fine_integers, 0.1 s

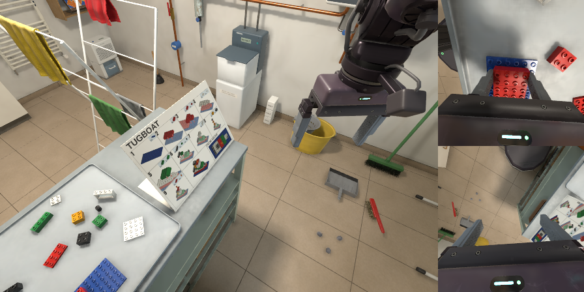R 388 -216 424, 0 0 -100, 0 100 0, 110. L 145 390 30, 0 1 -100, 59 81 1, 62. Base. Camera 132 -1 701, 66 -3 -75, -4 -100 0
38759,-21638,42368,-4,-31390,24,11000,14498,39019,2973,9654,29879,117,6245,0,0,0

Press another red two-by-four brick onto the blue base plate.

38695,-21663,42404,-4,-31406,2,11000,14387,38994,2818,9647,29864,-27,7745,5,5,-2
